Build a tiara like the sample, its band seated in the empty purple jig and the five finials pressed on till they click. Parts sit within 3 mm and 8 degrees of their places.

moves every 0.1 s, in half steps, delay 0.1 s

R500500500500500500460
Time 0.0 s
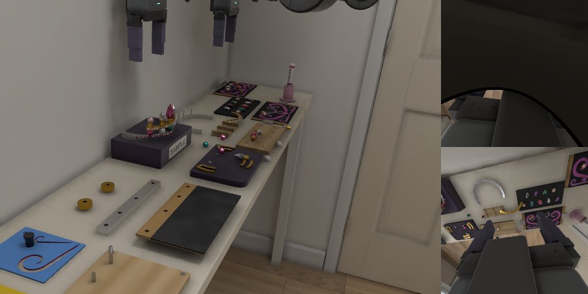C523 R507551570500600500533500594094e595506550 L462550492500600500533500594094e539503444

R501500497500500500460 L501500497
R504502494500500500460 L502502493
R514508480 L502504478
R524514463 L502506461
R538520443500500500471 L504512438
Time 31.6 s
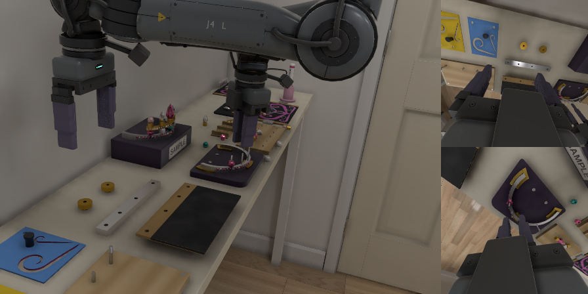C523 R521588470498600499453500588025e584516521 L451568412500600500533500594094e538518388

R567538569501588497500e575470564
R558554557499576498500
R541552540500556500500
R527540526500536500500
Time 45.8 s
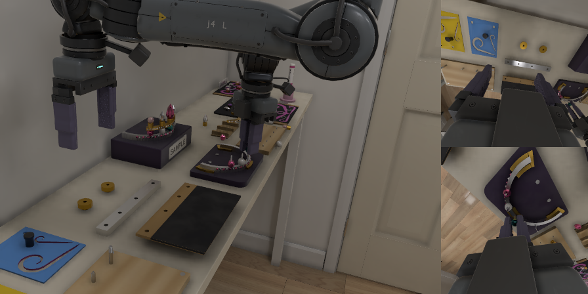C523 R524596473499600499435500576014e581513530 L451568412500600500533500594094e538518388

R500510500
R500510500
R500510500
R500510500
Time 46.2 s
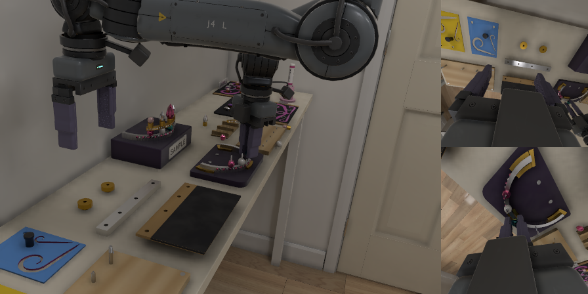C523 R524598473499600499435500576014e579513530 L451568412500600500533500594094e538518388

R502508499
R500506500
hold
hold
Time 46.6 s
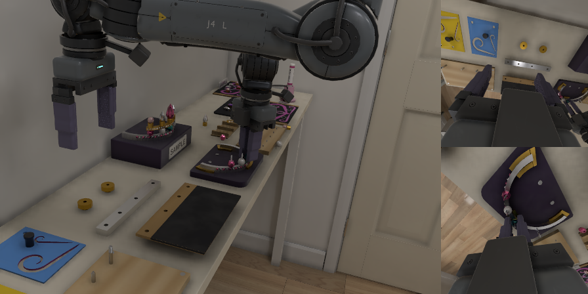C523 R524600473499600499435500576014e579512531 L451568412500600500533500594094e538518388

R499500498
hold
R500500500500500500510
R500500500500500500506
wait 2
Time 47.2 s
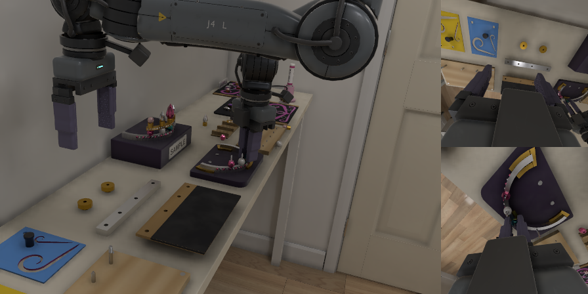C523 R524600473499600499435500576014e579512531 L451568412500600500533500594094e538518388

hold
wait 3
R500496500
R500490500
R503478501
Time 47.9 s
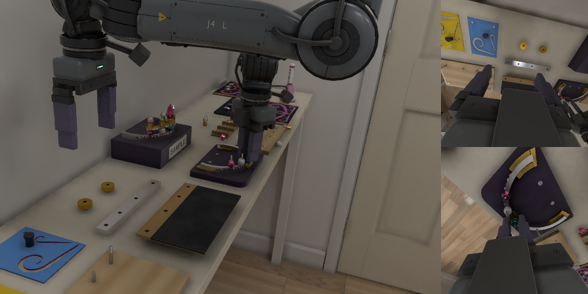C523 R524599473499600499435500576020e579512531 L451568412500600500533500594094e538518388

R505464507500504500506
R513450518499514498500
R522444535499526498500
R536454557502540499500e577502484
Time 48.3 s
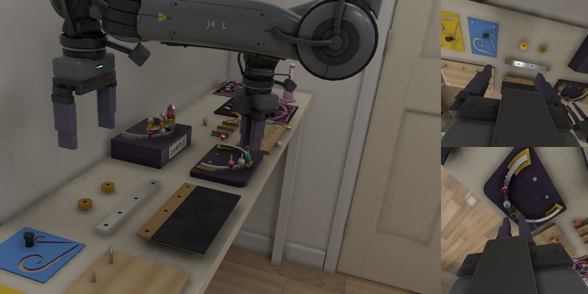C523 R525592475499600499439501579020e585513529 L451568412500600500533500594094e538518388

R548470576502554499500e595492490
R557494588501562497500e601478513
R561516588501566497500e590462545
R557532590502564499500
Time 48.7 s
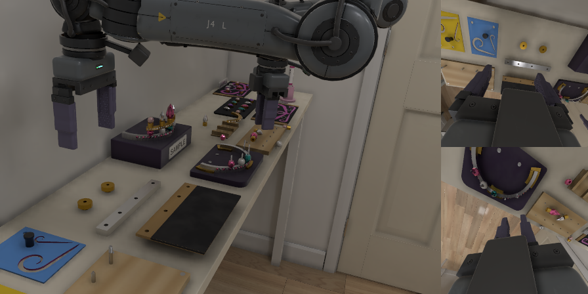C523 R535585490499600499472501596026e604512527 L451568412500600500533500594094e538518388

R554542587500562500500
R547548574500554500500
R537550559500544500500
R523544538500528500500
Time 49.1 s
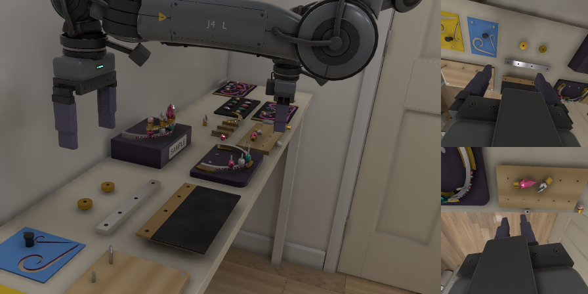C523 R547594508500600500518500598026e618502539 L451568412500600500533500594094e538518388

R515534522500516500500
R505520509
R503508501
hold
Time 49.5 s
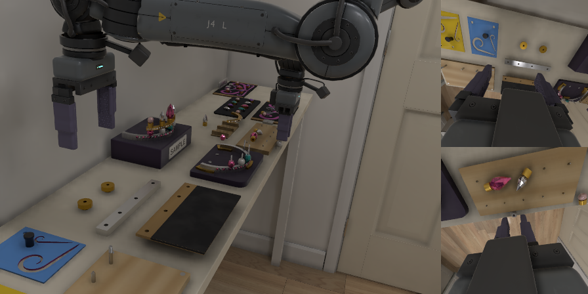C523 R550601514500600499533501594026e620500540 L451568412500600500533500594094e538518388

R500500500
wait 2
R500504500
R500508500
R500514500
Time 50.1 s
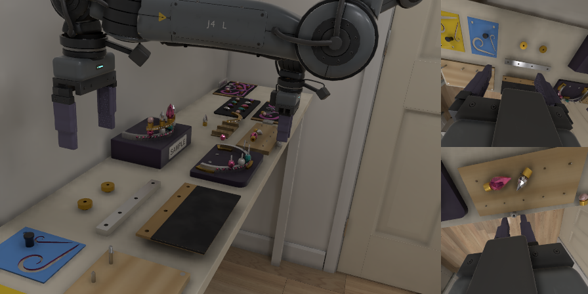C523 R551602514500600500533500595026e620500540 L451568412500600500533500594094e538518388

R500520500503502501500
R499520498
R500514500500500500500
R500508500
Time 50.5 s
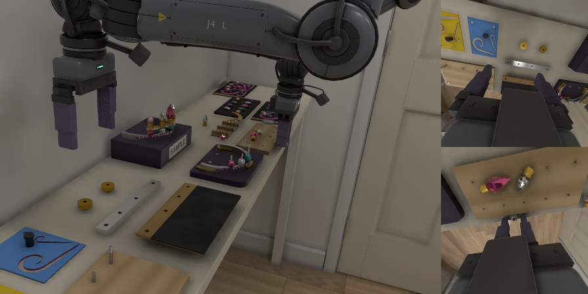C523 R550606514500600501533499594026e619501540 L451568412500600500533500594094e538518388

R500504500
hold
hold
R500500500500500500474
